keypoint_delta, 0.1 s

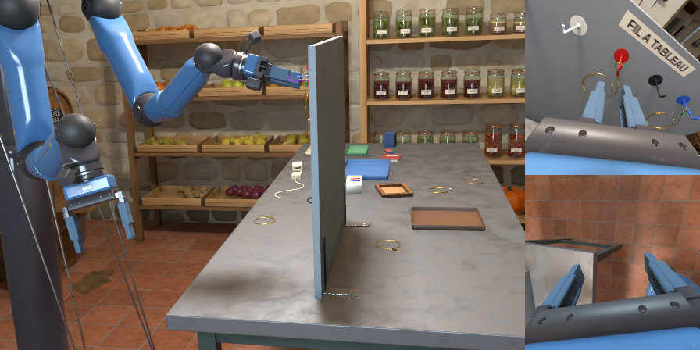R -332 412 1209, 23 94 -26, -97 23 -5, 94. L 74 148 1557, 94 27 -20, -9 -38 -92, 26. Base. Camera 1394, -1 24 97, 100 5 0

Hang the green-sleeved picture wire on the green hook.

R500500500 L473501477499496494500498492 B500500500
